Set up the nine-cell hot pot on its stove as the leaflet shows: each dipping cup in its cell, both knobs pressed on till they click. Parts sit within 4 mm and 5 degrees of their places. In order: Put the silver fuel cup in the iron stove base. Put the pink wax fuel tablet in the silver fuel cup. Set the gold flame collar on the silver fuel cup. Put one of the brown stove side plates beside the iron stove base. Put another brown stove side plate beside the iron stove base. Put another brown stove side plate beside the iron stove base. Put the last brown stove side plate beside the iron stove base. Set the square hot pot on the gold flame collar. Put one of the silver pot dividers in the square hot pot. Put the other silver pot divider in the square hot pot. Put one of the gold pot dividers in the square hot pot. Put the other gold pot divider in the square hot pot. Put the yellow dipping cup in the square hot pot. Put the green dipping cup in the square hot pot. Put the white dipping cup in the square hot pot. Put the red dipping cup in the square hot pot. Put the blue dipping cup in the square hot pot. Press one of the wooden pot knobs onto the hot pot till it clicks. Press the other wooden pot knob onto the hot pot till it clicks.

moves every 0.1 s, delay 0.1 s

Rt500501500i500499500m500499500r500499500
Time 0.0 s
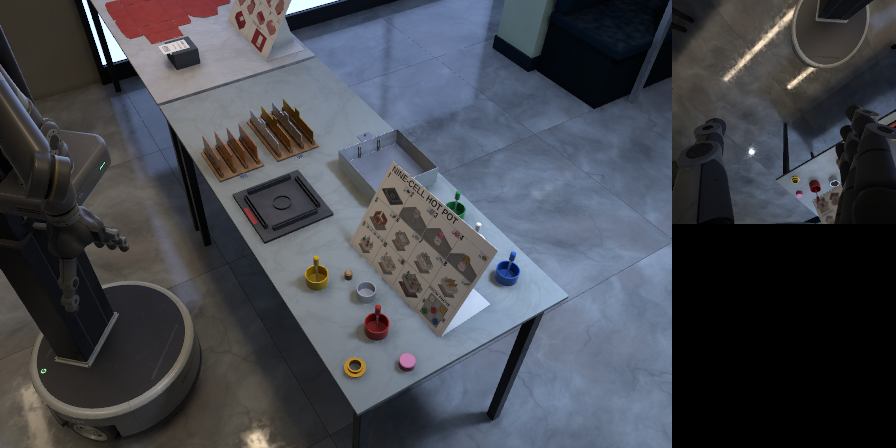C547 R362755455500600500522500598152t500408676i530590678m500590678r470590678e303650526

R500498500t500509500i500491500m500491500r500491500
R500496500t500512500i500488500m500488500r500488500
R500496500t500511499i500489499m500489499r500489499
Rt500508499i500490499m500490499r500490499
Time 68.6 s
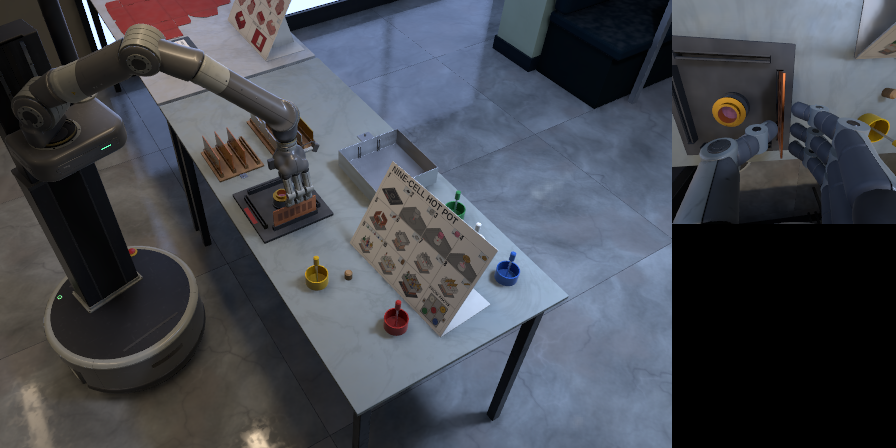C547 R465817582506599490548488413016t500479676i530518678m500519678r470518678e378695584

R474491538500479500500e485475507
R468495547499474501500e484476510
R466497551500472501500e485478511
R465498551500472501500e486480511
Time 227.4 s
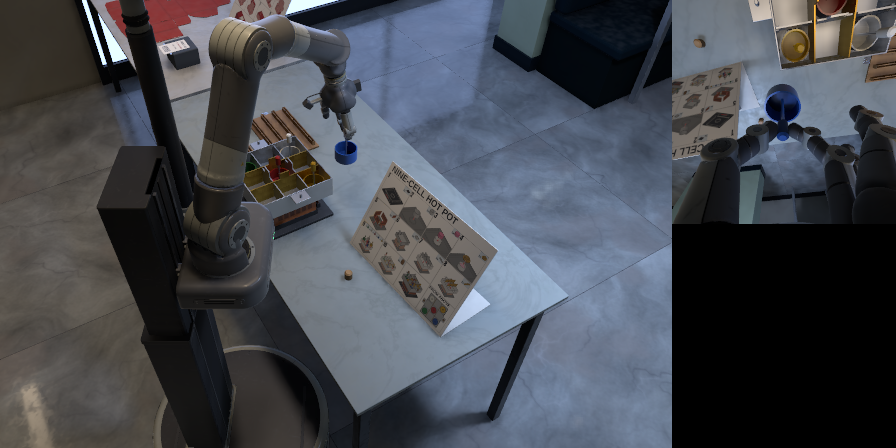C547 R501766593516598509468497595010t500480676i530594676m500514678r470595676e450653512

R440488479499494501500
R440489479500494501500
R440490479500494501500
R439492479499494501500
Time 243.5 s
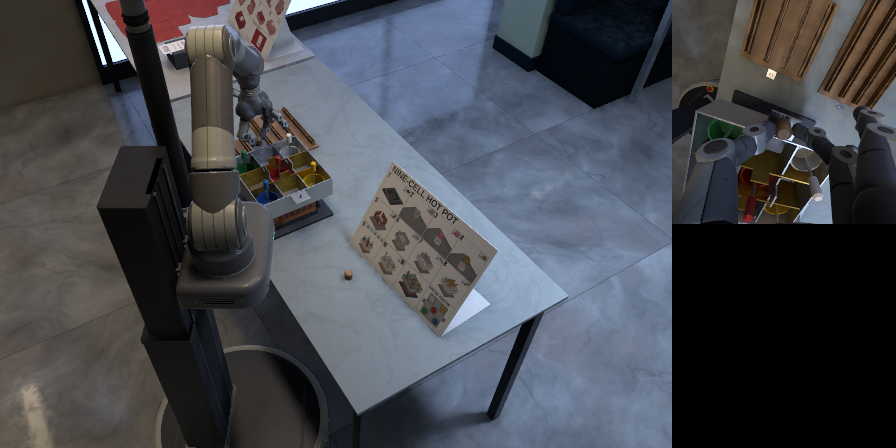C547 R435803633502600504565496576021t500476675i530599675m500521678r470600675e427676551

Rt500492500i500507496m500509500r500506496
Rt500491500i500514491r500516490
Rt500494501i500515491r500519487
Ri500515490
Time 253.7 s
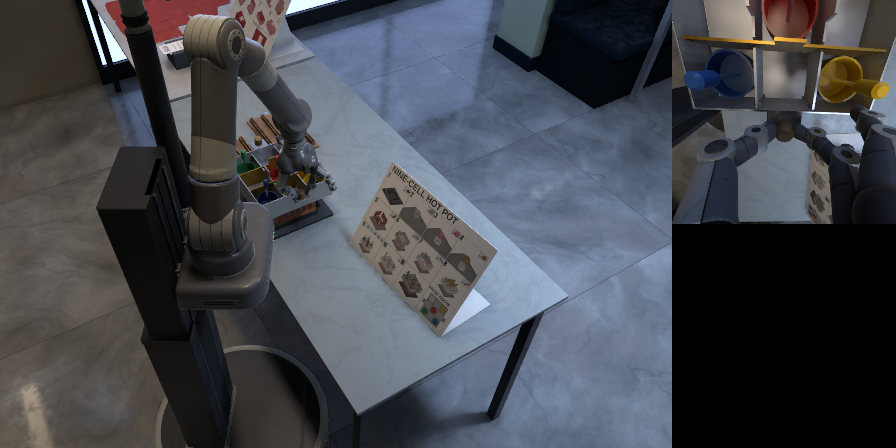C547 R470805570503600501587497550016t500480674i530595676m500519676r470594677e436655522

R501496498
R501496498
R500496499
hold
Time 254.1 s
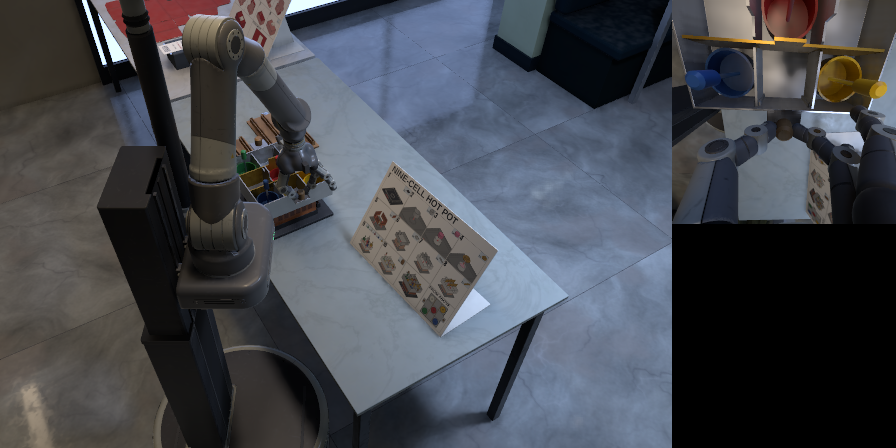C547 R471804570504600501587496550017t500479675i530595676m500519677r470594677e436655520

hold
Rt500519492m500470486
Rt500507498m500489497
Rt500499500m500501500
Rt500498500m500502500
Rt500497499m500503499
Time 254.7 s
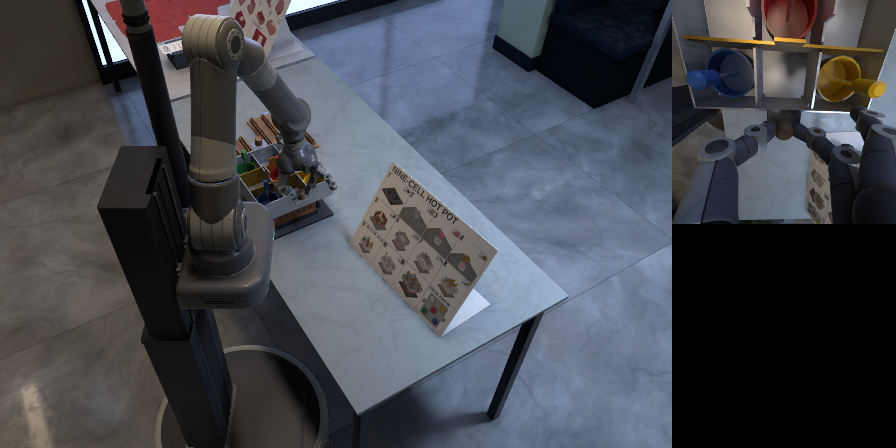C547 R471804570504600501587496550019t500478675i530595676m500521678r470594677e435655520

Rt500497499m500503499
Rt500486500i500513493m500512500r500515492
Rt500482501i500520489m500517501r500522487
Rr500522486
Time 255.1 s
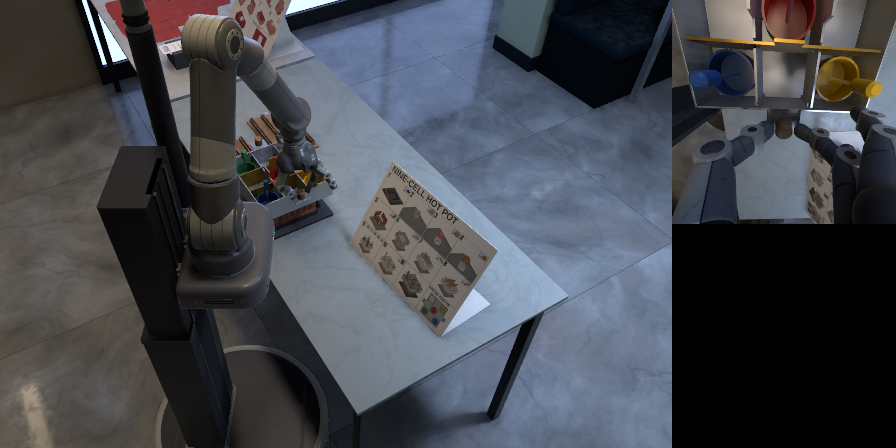C547 R471803570504600502587496550030t500473675i530597674m500526677r470597675e435654520

Ri500516489r500515489
Ri500511492r500510492
Ri500509493m500502500r500506495
R500499499r500504497
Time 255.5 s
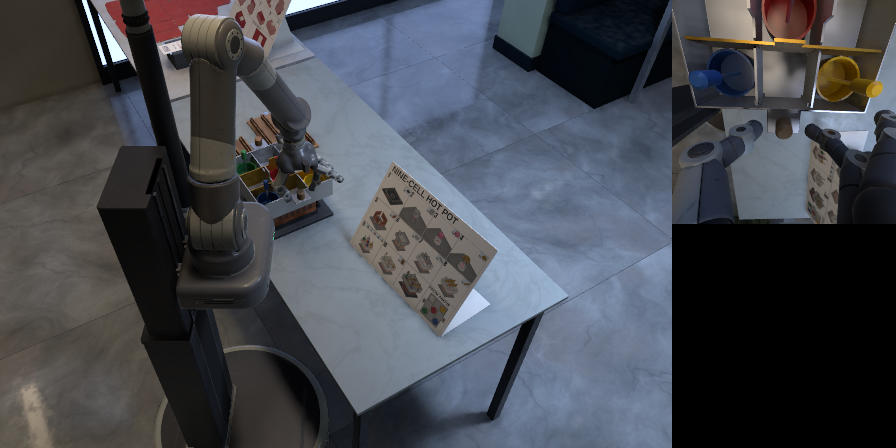C547 R471803570504600501587496550058t500458676i530620661m500539678r470621660e435654520

R500491500
R500480500
R500465499i500501499
R500455499
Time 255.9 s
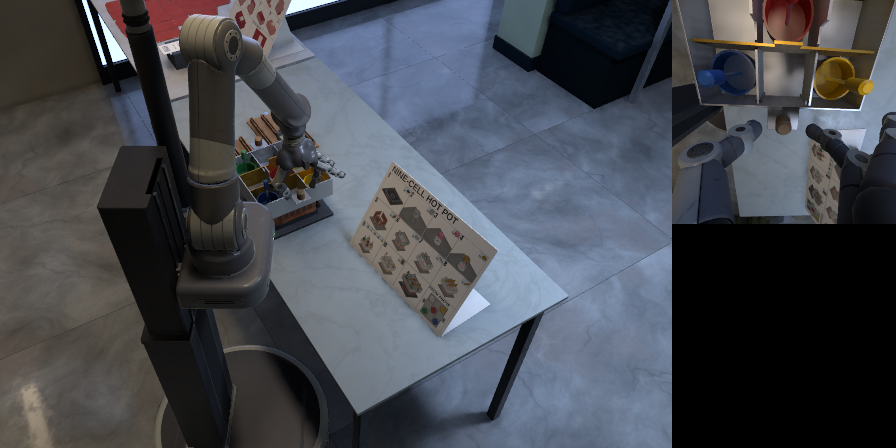C547 R471799570504600502587496550059t500458676i530624658m500540678r470625657e435653516

R500449500
R500449500
R500460500499500501500
R500474500
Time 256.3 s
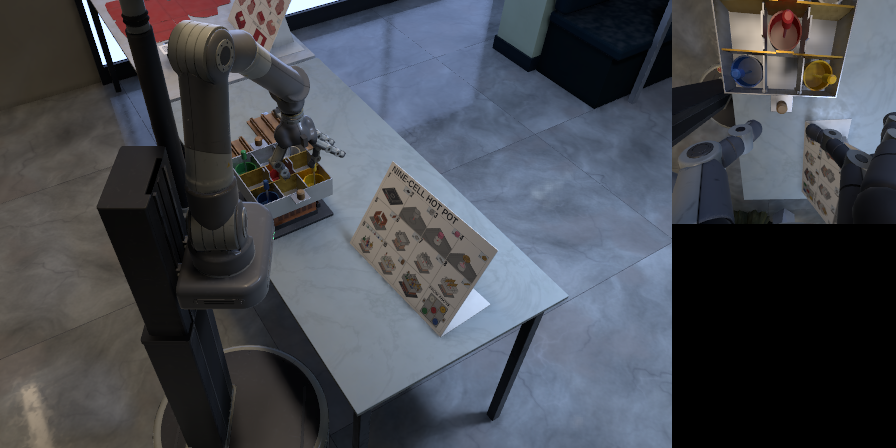C547 R471778570504600502587495550059t500458676i530625657m500540678r470625657e433647498

R500488500
R500496501
hold
hold
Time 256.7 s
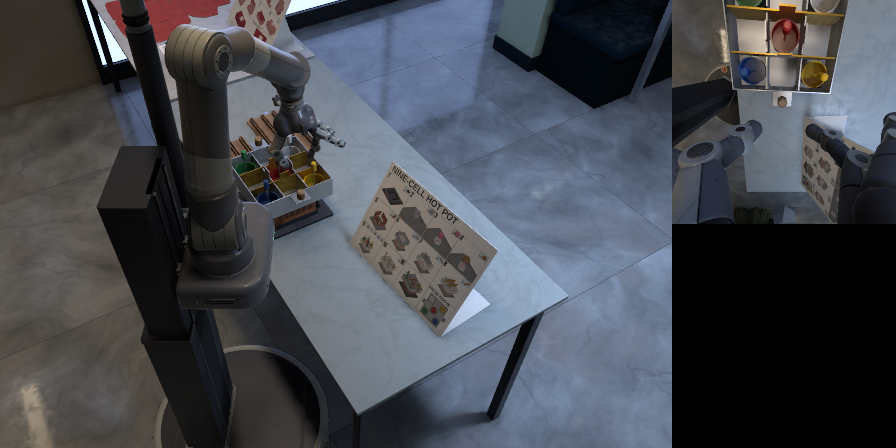C547 R471771570503600502587496550059t500458676i530625657m500540678r470625657e433647494

hold
hold
hold
hold
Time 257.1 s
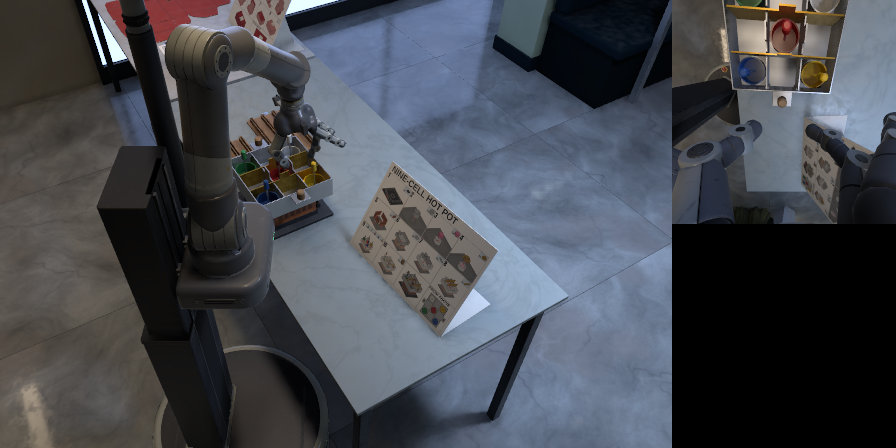C547 R471771570503600501587496550059t500458676i530625657m500540678r470625657e433647494

hold
hold
hold
hold
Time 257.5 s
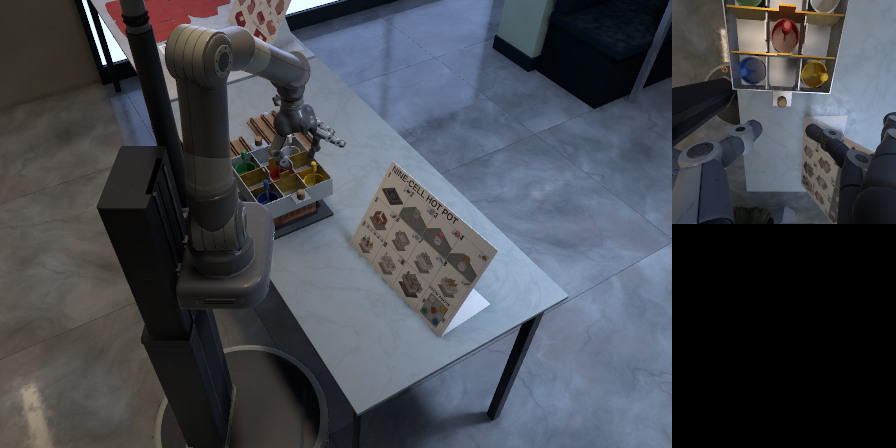C547 R471771570503600501587496550059t500458676i530625657m500540678r470625657e433647494

done
